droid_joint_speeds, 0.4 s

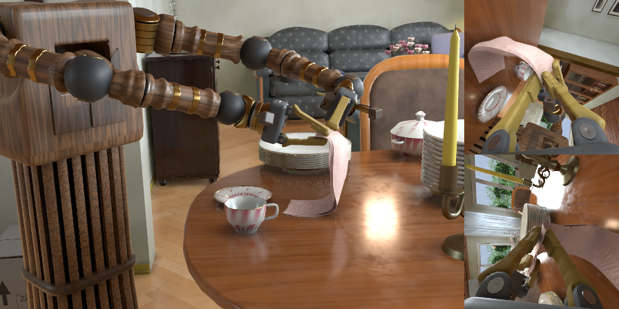R joints 79 -18 74 50 4 39 7, 629 245 171, 83 48 -28, -24 -14 -96, 2. L joints 68 55 99 56 -16 -65 18, 597 322 170, 35 -89 -27, 52 -6 85, 2. Torso joints 398. Camera 1317 -727 450, -68 69 -26, 72 69 -4

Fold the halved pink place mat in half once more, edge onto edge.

[0.41, 0.14, 0.08, 0.41, 1.04, 0.24, -0.62, 1.00, 0.16, 0.17, -0.10, 0.32, 0.08, 0.00, 0.58, 1.00, 0.000]
